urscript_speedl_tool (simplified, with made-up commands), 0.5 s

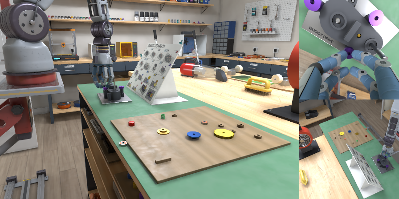R -223 210 1011, -3 100 -8, 83 -2 -55, 7, tips 18 -10 148, 18 13 148, -18 8 147, -18 -8 147. Base. Camera 289, 0 27 96, 100 0 0

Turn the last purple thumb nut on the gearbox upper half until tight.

speedl(in_tool([0.018, -0.027, -0.002, 0.18, -0.04, 2.02]), a=5)
rq_move(255)
set_thumb([0.001, 0.029, -0.016])
set_index([0.000, -0.042, -0.024])
set_middle([0.000, -0.044, -0.025])
set_ring([0.000, 0.044, -0.025])
set_base([0.000, 0.000, 0.000])
